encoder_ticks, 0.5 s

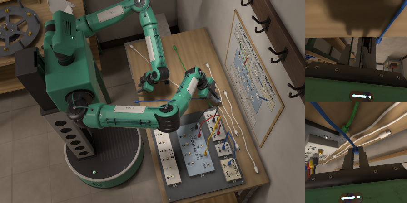R joints 102 25 -120 88 59 -75 -70, 744 -212 45, 52 -40 -75, 60 80 0, 13. L joints 105 2 -119 100 138 -79 57, 356 -25 39, -58 24 -78, -36 -93 -2, 29. Torso joints 602. Base. Camera 348 -995 1542, 4 50 -87, 97 -22 -9
3204,2333,679,3053,2722,1195,1254,13,3246,2073,689,3191,3619,1154,2697,29,602,0,0,2048

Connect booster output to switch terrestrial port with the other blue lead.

3204,2333,679,3053,2723,1194,1253,0,3228,2053,726,3211,3631,1267,2867,29,601,0,0,2048
